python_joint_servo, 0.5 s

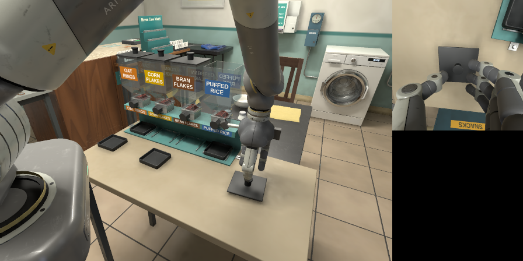R joints 7 44 26 102 -40 47 -21, 598 126 80, 0 0 -100, 73 69 0, 39, tips 0 -32 176, 30 30 178, 0 30 178, -30 30 178. Torso joints 757. Base. Camera 224 -300 512, 35 80 -48, 91 -40 0
arm.servo_j([0.116, 0.776, 0.450, 1.776, -0.704, 0.821, -0.368])
arm.gripper.move(0.039)
arm.move_thumb(0.000, -0.032, 0.176)
arm.move_index(0.030, 0.030, 0.178)
arm.move_middle(0.000, 0.030, 0.178)
arm.move_ring(-0.030, 0.030, 0.178)
torso.move(0.757)
base.move(0.000, 0.000, 0.000)

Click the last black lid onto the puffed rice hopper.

arm.servo_j([0.097, 0.822, 0.424, 1.771, -0.715, 0.770, -0.333])
arm.gripper.move(0.040)
arm.move_thumb(0.000, -0.033, 0.176)
